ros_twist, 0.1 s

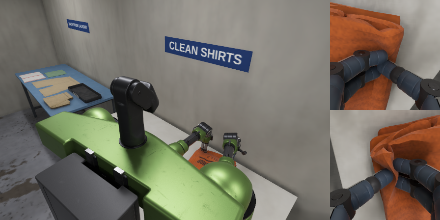R 804 -72 82, 3 0 -100, -99 12 -3, 0, tips 0 1 142, 12 17 146, -12 17 145. L 802 114 82, 3 0 -100, 99 13 3, 0, tips 0 0 142, 12 -6 143, -12 -11 146. Base. Camera -230 -293 1017, 70 51 -50, 59 -81 -1

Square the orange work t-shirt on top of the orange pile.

right_twist: {linear: {x: 0.000, y: 0.000, z: 0.000}, angular: {x: 0.00, y: 0.00, z: 0.00}}
right_gripper: {position: 0.000}
right_thumb: {thumb_x: 0.000, thumb_y: 0.000, thumb_z: 0.000}
right_index: {index_x: 0.000, index_y: 0.000, index_z: 0.000}
right_middle: {middle_x: 0.000, middle_y: 0.000, middle_z: 0.000}
left_twist: {linear: {x: -0.001, y: 0.010, z: 0.030}, angular: {x: -0.01, y: 0.09, z: 0.00}}
left_gripper: {position: 0.000}
left_thumb: {thumb_x: 0.000, thumb_y: 0.150, thumb_z: 0.070}
left_index: {index_x: 0.000, index_y: -0.100, index_z: 0.040}
left_middle: {middle_x: 0.000, middle_y: -0.120, middle_z: 0.050}
cmd_vel: {linear: {x: 0.000, y: 0.000}, angular: {z: 0.00}}
